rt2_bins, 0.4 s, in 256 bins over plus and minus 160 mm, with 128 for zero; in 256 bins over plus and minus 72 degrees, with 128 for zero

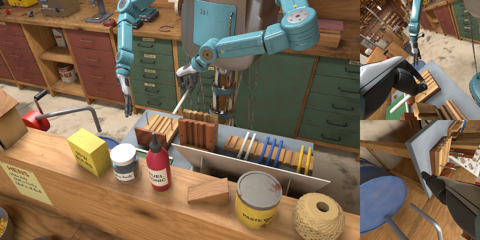R 473 -320 73, 73 -33 -60, 17 94 -31, 27, tips 55 104 74, 27 143 97, 4 148 108. L 358 32 210, -3 -1 -100, -23 97 0, 0, tips 15 -37 124, 16 -58 125, 7 -45 62. Base. Camera 1099 591 835, -59 -49 -64, -59 80 -6

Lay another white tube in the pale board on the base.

0 128 128 128 128 128 128 182 128 128 128 128 128 128 128 130 126 146 82 81 129 129 129 255 128 128 128 128 128 128 128 128 128 128 128 128
